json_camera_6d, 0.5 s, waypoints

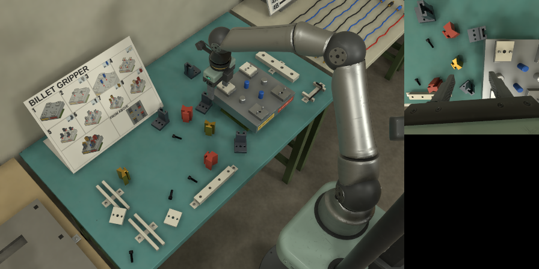R 54 -154 1392, -1 56 83, 64 -64 43, 66. Base. Camera 1251, 0 -57 -82
{"arm": {"position": [0.054, -0.154, 1.392], "rotation": [-0.770, -0.534, 0.349, 0.638, -0.637, 0.433], "gripper": 0.066}, "base": [0.000, 0.000, 0.000]}

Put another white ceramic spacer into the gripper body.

{"arm": {"position": [-0.009, 0.001, 1.329], "rotation": [-0.858, -0.427, 0.285, 0.513, -0.706, 0.489], "gripper": 0.066}, "base": [0.000, 0.000, 0.000]}
